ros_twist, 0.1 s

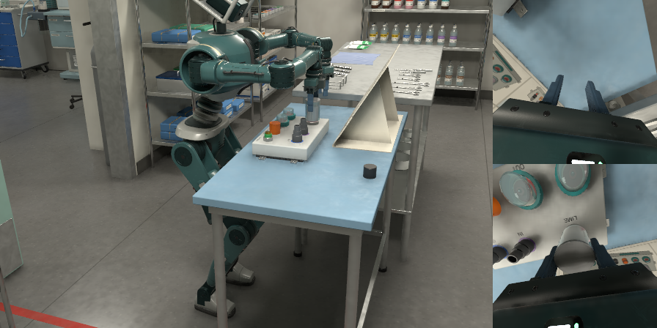R 390 54 127, 0 0 -100, 0 100 0, 58. L 360 318 115, 0 -1 -100, -71 71 -1, 43. Base. Camera 918 -1915 728, -36 85 -38, 93 37 -3

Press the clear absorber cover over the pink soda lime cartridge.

right_twist: {linear: {x: -0.008, y: -0.004, z: -0.015}, angular: {x: 0.00, y: 0.00, z: 0.00}}
right_gripper: {position: 0.047}
left_twist: {linear: {x: 0.000, y: 0.000, z: 0.000}, angular: {x: 0.00, y: 0.00, z: 0.00}}
left_gripper: {position: 0.043}
cmd_vel: {linear: {x: 0.000, y: 0.000}, angular: {z: 0.00}}
